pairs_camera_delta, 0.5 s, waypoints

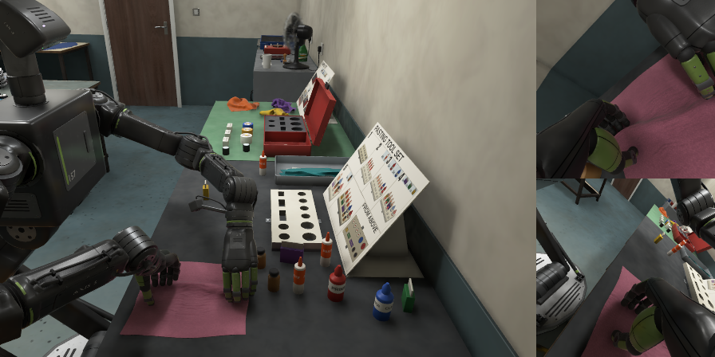R -256 252 848, -1 89 45, 0 -45 89, 42, tips 15 18 124, 21 74 125, 4 77 125, -13 75 122, -28 77 109. L -78 250 863, 1 90 43, -1 -43 90, 37, tips 16 -26 123, 21 -77 125, 4 -77 124, -12 -75 122, -27 -76 109. Base. Camera 620, 2 -90 -44

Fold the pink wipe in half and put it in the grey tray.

R: position x=+0 y=+3 z=+0 rotation rx=+0.5 ry=-0.1 rz=+0.1 grip=-10 thumb thumb_x=+0 thumb_y=+7 thumb_z=-1 index index_x=+0 index_y=-3 index_z=-1 middle middle_x=+0 middle_y=-4 middle_z=+0 ring ring_x=+0 ring_y=-5 ring_z=+0 little little_x=+0 little_y=-5 little_z=+0 | L: position x=+0 y=+0 z=+6 rotation rx=+0.3 ry=+0.0 rz=+0.0 grip=+3 thumb thumb_x=-1 thumb_y=+6 thumb_z=+1 index index_x=+0 index_y=+3 index_z=+1 middle middle_x=+0 middle_y=+3 middle_z=+1 ring ring_x=+0 ring_y=+1 ring_z=+0 little little_x=+0 little_y=+0 little_z=+0 | base forward=+0 left=+0 turn_left=+0.0
